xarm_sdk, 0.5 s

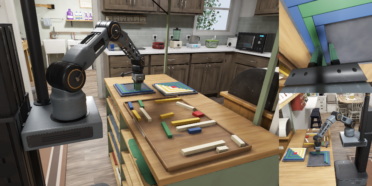R 505 343 36, -1 0 -100, 2 100 0, 23. Base. Camera 103 -757 435, 33 88 -35, 94 -35 2
arm.set_servo_cartesian([504.8, 343.0, 36.1, -180.0, -0.4, 179.1])
arm.set_gripper_position(208)
base.move(0.0, 0.0, 0.0)

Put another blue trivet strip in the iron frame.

arm.set_servo_cartesian([504.6, 336.2, 43.4, -179.9, -0.4, 179.1])
arm.set_gripper_position(232)
